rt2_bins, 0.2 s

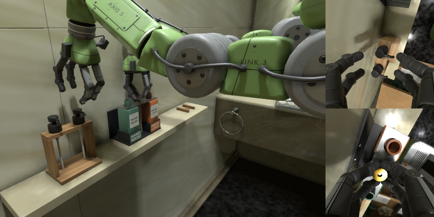R 600 -7 156, 0 0 -100, -90 -44 0, 0, tips 19 -6 147, 18 8 147, -18 9 147, -18 -7 147. L 587 234 232, 31 2 -95, -94 -15 -31, 59, tips 18 37 146, 18 -38 147, -18 -37 147, -18 37 146. Base. Camera 67 532 386, 58 -74 -35, -79 -61 -1

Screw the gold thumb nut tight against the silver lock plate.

0 128 128 128 130 128 47 255 129 142 120 128 109 115 128 109 115 128 147 115 128 128 128 128 128 128 136 128 128 128 128 128 128 128 128 128 128 128 128 128 128 128
